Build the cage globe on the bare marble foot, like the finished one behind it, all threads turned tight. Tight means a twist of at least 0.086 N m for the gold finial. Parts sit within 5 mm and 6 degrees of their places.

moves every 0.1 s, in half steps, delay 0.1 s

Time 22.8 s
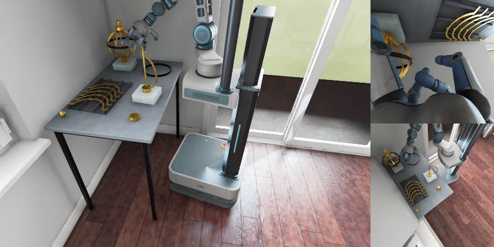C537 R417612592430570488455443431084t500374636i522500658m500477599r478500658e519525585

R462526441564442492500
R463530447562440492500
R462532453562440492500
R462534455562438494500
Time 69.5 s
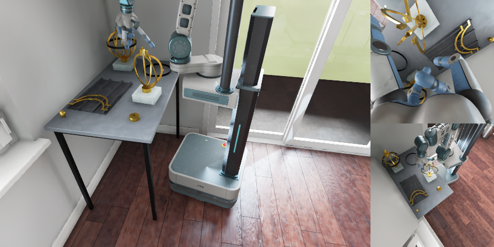C537 R425596542486599509401486496084t500374636i518500657m500477599r482500657e505525531

R455532495525416504500
R456534493527418504500
R456534491529418503500e477498496
R454538491531418503500
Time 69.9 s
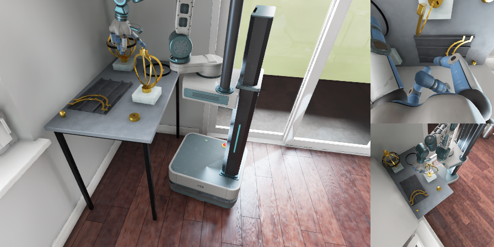C537 R415603540476596515423490437084t500374636i518500657m500477599r482500657e500524532

R454542489535420502500
R456544489535422502500
R457544487536422500500
R458546489538424500500
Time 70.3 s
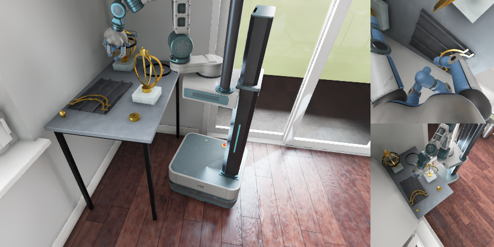C537 R405612538464591520471510405084t500374636i518500657m500477599r482500657e493524532

R455550487539424502500
R455552487541426502500
R455556487543426501500
R455560485543428501500
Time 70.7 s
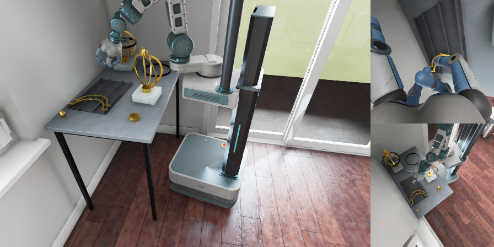C537 R396621536453585523518534408084t500374636i518500657m500477599r482500657e485525531

R455564485543430501500
R455568487545432501500
R458574489543436503500
R464580490539442504500
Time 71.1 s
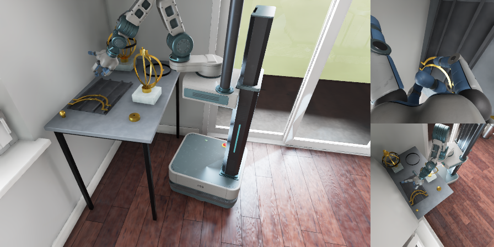C537 R385636532440577521561562450084t500374636i518500657m500477599r482500657e466531526

R476578492529456501500
R489572496518472501500
R498558498509486503500
R500544500
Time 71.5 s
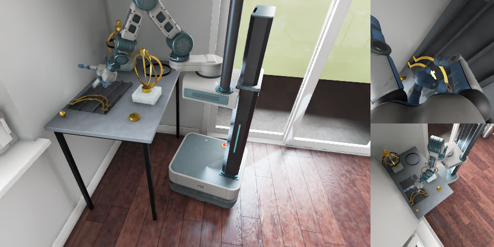C537 R380650530434573518570569480084t500374636i518500657m500477599r482500657e455539523

R500524500
hold
R502500502
hold
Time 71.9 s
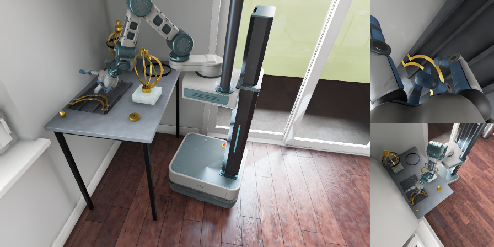C537 R380655530432572517570570482084t500374636i518500657m500477599r482500657e451543521

hold
R500500500i504500500r496500500
hold
hold
hold
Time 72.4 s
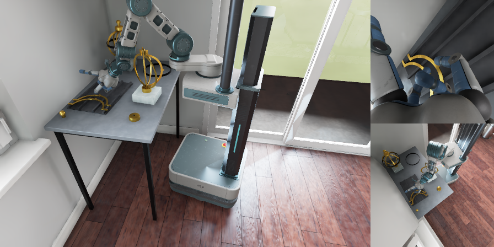C537 R380655531432572517570570482084t500374636i520500657m500477599r480500657e451543521

hold
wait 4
R500518500
R498534500
R498542500
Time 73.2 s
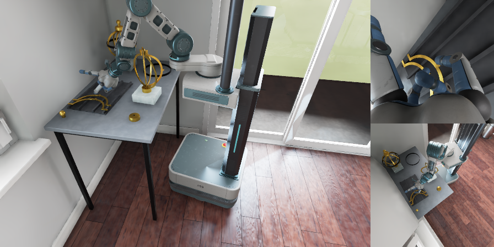C537 R381657531433572517570570482084t500374636i522500657m500477599r478500657e450544521

R500536502
R500522500
R500508500
hold
